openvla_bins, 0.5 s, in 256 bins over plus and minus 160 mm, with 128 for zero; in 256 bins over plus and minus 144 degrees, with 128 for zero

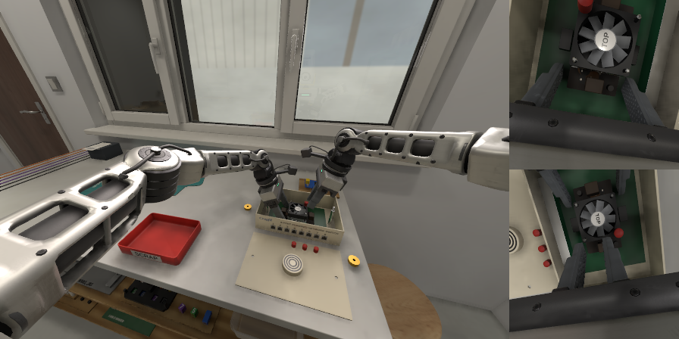R 176 98 524, -30 80 53, 27 -46 85, 23. L 103 145 585, 46 84 30, -27 46 -85, 76. Base. Camera 427, 0 -88 -47

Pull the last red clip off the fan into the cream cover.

129 137 159 128 128 128 53 128 128 128 128 128 128 175 128 128 128
